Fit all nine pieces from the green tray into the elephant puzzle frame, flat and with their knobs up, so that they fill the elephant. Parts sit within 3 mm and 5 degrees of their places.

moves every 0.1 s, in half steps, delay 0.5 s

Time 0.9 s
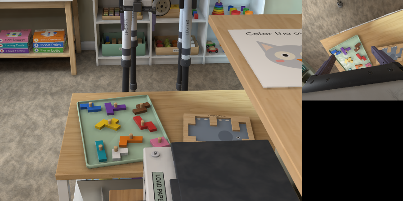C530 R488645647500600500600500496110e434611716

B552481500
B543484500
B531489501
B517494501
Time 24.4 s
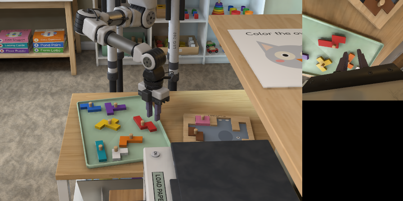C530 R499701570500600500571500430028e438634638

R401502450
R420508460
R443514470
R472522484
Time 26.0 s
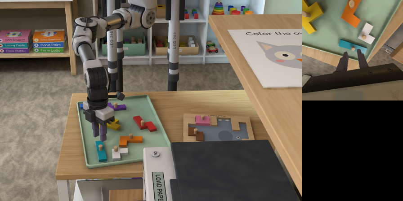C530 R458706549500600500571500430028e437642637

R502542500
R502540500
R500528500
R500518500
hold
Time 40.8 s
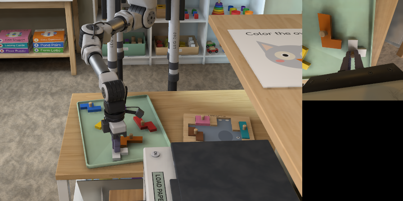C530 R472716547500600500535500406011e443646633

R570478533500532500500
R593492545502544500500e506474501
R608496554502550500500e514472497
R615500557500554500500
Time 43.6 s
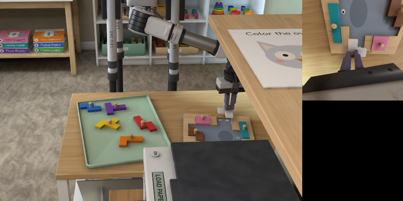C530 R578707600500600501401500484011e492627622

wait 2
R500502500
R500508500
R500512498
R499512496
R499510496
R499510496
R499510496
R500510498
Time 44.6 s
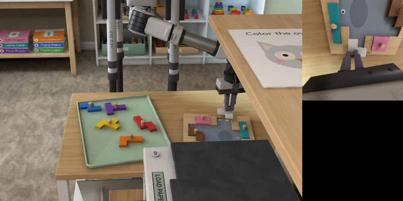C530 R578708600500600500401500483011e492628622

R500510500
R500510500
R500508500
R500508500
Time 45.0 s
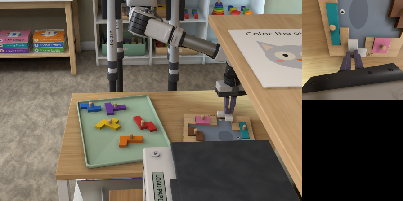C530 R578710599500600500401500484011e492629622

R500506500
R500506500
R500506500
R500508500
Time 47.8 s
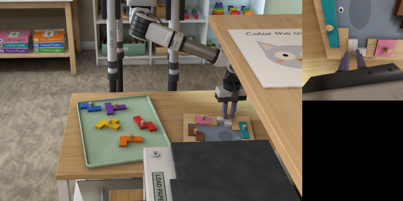C530 R578714599500600500401500484020e493630621

R392496487
R384498487e396494521
R379500486500500500500e391510524
R379500486e393508532
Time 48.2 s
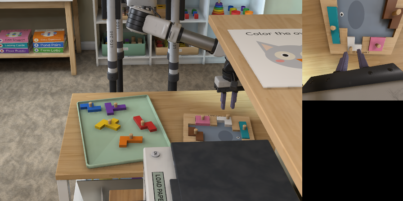C530 R574702598500600500401500483027e486624623

R377500486e400502539
R377500486
R379500486
R379500486
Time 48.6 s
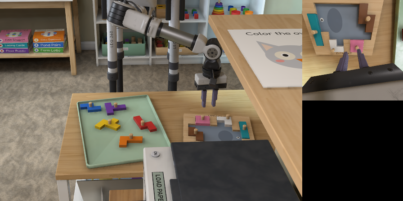C530 R551701595500600500401500483027e465622627

R382500487498500500500
R388502486
R411506489
R437514493
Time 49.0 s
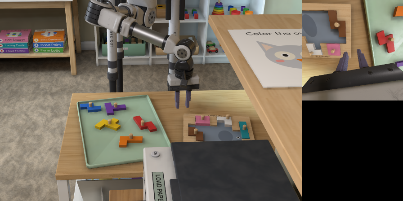C530 R525701592500600500401500484027e445622636

R466522496
R485524497
R498520499
R500512500
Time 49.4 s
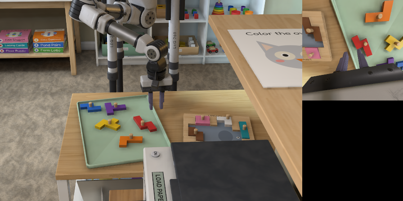C530 R501701589500600499401500484027e431623647

hold
hold
hold
R500500500
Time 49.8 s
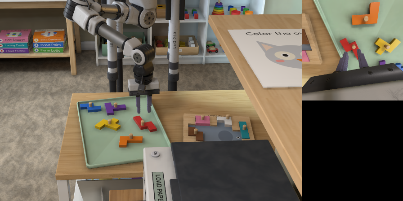C530 R495705589500600500401500484027e429625648

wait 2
R500504498
R500510498
R497524497
R497536497
R497544497
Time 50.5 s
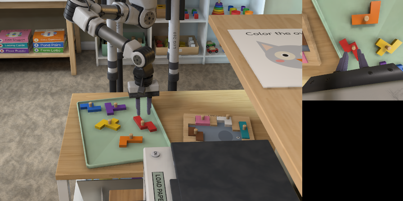C530 R495706589500600499401500484027e429625648

R500542498
R500530500
R500516500
R500506500
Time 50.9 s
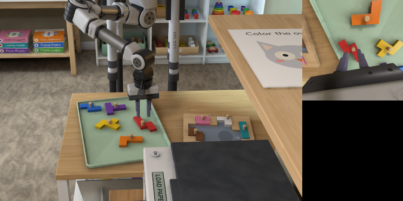C530 R494711588500600500401500484027e429627647

hold
hold
R500500500502500500472
hold
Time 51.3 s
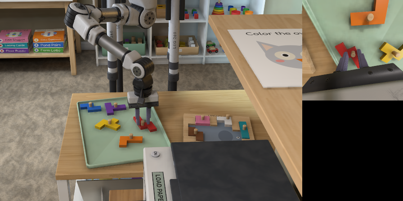C530 R494717588500600500401500484027e429631646

hold
hold
hold
hold
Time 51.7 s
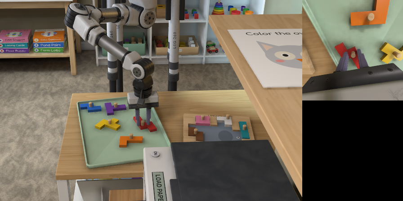C530 R494718588500600500401500484027e429631646

hold
hold
R500494500
R500484500
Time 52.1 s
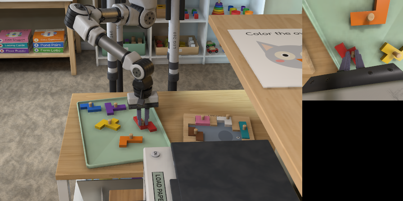C530 R494718588500600500401500484012e429631646

R500462500
R500444500
R504436499500496500500
R514438497500488500500
R532458496500472500500
R552478494500456500500
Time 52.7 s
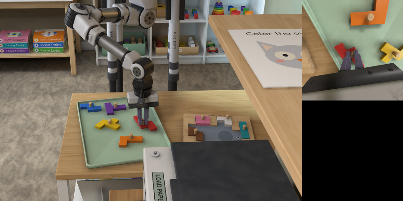C530 R494715588500600500401500484011e429629646

R570492491500440500500
R580498489498430500500
R584500490498426500500
R586500490500426500500
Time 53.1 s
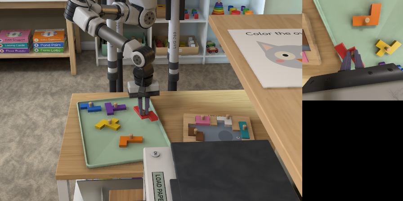C530 R496703587500600500403500478011e431624647

R587500487500426500500
R585500488498426500500
R586500490498426500500
R586500490500426500500
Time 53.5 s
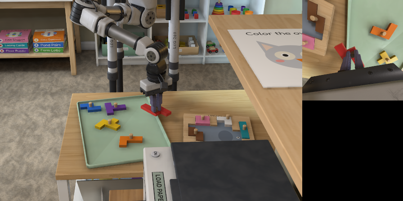C530 R511701586500600500422500438011e440627638

R586500490500424500500
R586500490500424500500
R586500490498426500500
R586500490498426500500
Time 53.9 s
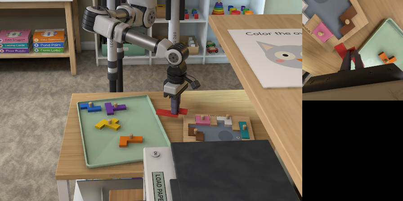C530 R529701584500600500465500406011e453630629

R585500488500426498500
R585500488500426500500
R585500488498426500500
R586500490498426500500
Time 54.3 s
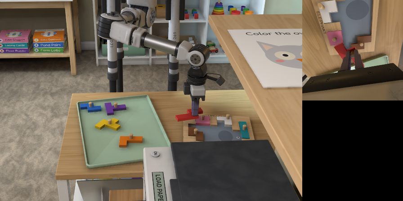C530 R547701582500600500518501402011e469634623

R578500489500432500500
R568502492500440500500
R548508495500456498500
R528516497498474499500
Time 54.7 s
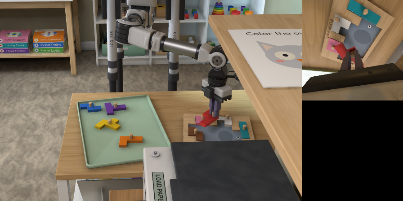C530 R565701579500600501566501425011e486638620

R512522497
R504526499500496500500
R500522500
R500514500
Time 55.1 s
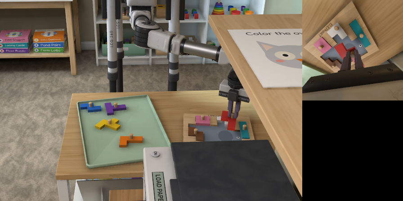C530 R581701578500600501593500463011e501640620

hold
hold
hold
hold
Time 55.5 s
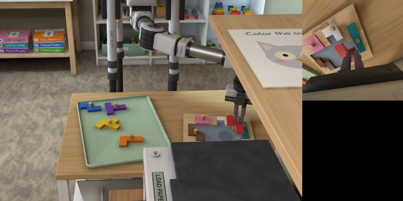C530 R583706577500600500595500470011e502643620

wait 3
R500502500
R500506500
R500512502
R499512502
R499512504
R499510502
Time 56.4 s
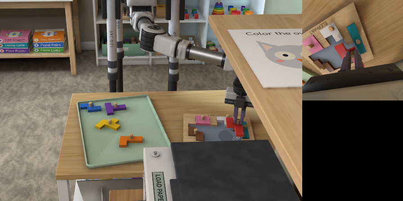C530 R583707577500600500595500470011e502643620

R500512502
R500512502
R500512502
R498508500
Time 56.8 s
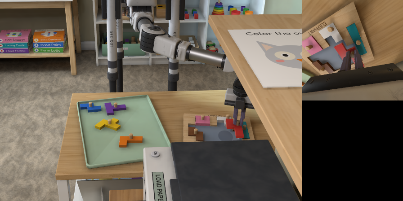C530 R583709578500600500595500470011e502644620

R498506500
R500506500
R502506500
R502506500
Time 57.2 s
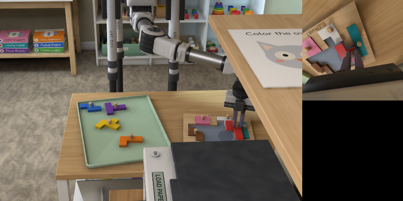C530 R583712578500600500595500470011e502646620

R500506500
R500506500
R500506500
R500508502
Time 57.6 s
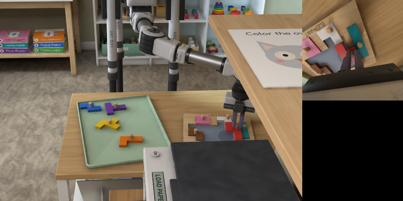C530 R583713578500600500595500470011e502646620

R502508501
hold
R502502500
R500502500
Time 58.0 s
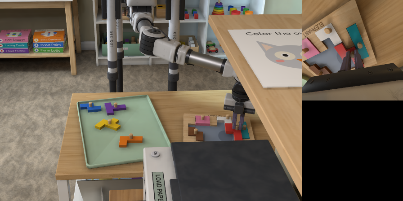C530 R583715578500600500595500470011e502647620

hold
hold
R500500500500500500510
R500500500500500500509
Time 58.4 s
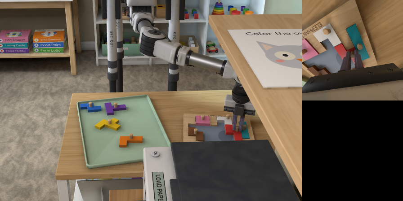C530 R583716578500600500595500470011e503648620

hold
hold
hold
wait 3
R500494500
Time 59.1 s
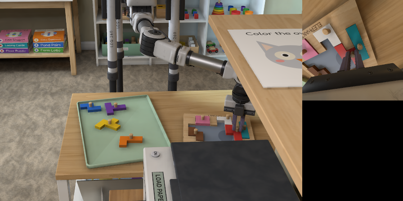C530 R583716578500600500595500470020e503648620

R500484500500500500507
R500464500
R496446501
R487438505
R470446511
R444464522
R415482531
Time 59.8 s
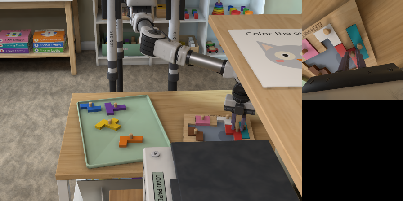C530 R583714578500600500595500470020e502646620

R394494540
R385498544
R383500545
R381500545
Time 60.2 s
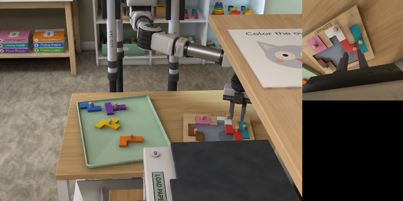C530 R579702580500600500595500470027e494639620

R381500545
R381500545
R381500545
R381500545
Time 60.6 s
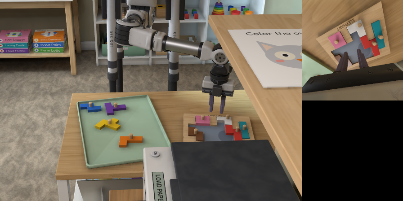C530 R557701588500600500595500470027e469636623

R381500545500500500500
R381502545e401504584
R381502543
R381500543
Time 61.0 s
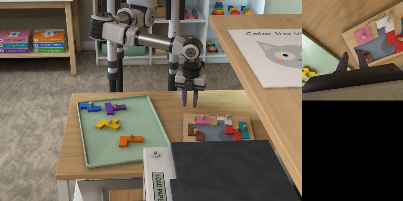C530 R533701597500600500595500470027e445634633

R381500545
R381500545
R385500542
R392502540500500502500
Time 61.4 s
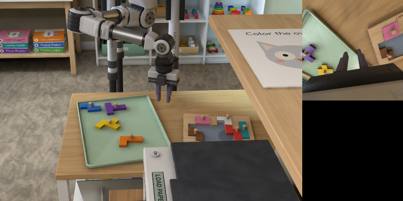C530 R508701606500600499595499470027e424634650

R415506533
R440512523
R466520512
R485526506
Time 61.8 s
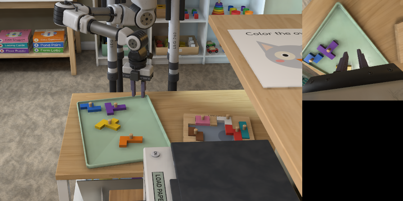C530 R483701615501600500595499470027e409635674

R498520500
R500512500
hold
R500502500
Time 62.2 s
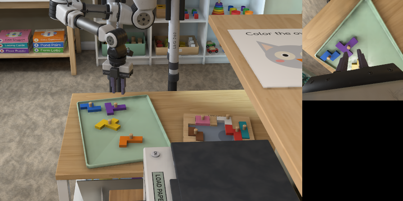C530 R467703621500600500595500470027e404636688

hold
hold
hold
R498504500
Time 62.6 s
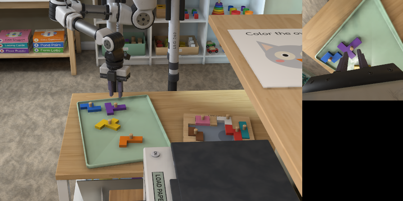C530 R466706622500600500595500470027e403637688

R498510500
R499524502
R499536502
R499544502
R500542500
R500530500
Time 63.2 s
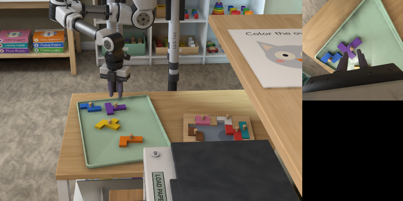C530 R466707622500600500595500470027e403638688

R500516500
R500506500
hold
hold
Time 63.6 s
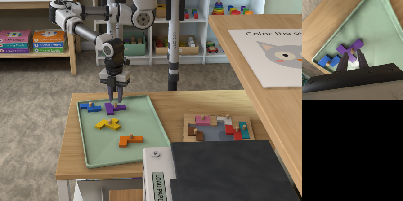C530 R465715622500600500595500470027e403642687

R500500500500500500472
hold
hold
hold
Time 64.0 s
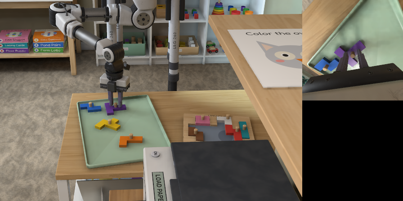C530 R465718622500600500595500470027e403643687

hold
hold
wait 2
R500494500
R500484500
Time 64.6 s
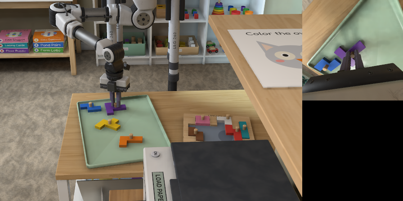C530 R465718622500600500595500470012e403643687

R500464500
R500446500500502500500
R504438499500506500500
R511442495500514500500
R528460489502530500500
R545480483502546500500
